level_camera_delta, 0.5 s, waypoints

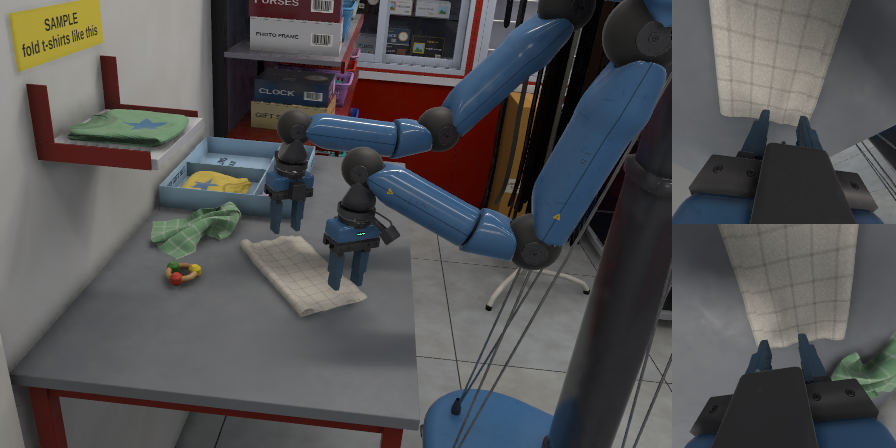R -73 580 1185, -6 100 -3, -85 -7 -52, 40. L 57 581 969, -6 100 -4, 85 7 52, 40. Base. Camera 1443, 3 43 90, 100 -7 0

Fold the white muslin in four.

R542497469498566498500 L402498497504567499500 B500500500
